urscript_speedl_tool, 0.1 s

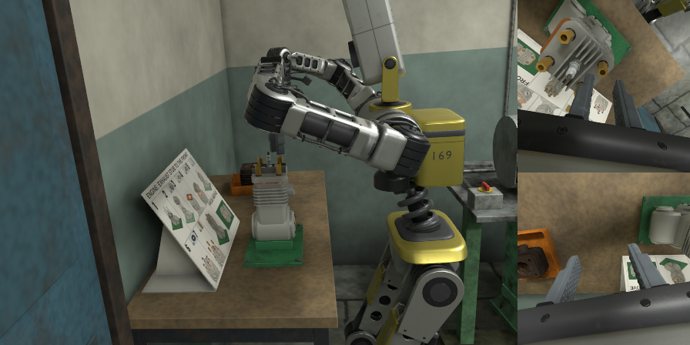R 56 305 1489, 0 100 0, 11 0 -99, 60. L 24 313 1205, 0 100 0, 43 0 -90, 25. Base. Camera 616, -2 30 95, 100 8 0

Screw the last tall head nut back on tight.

speedl(in_tool([0.000, 0.000, 0.000, 0.00, 0.00, 0.00]), a=5) # right
rq_move(115) # right
speedl(in_tool([-0.096, 0.153, -0.070, 0.00, 0.00, 0.00]), a=5) # left
rq_move(115) # left
set_base([0.000, 0.000, 0.00])
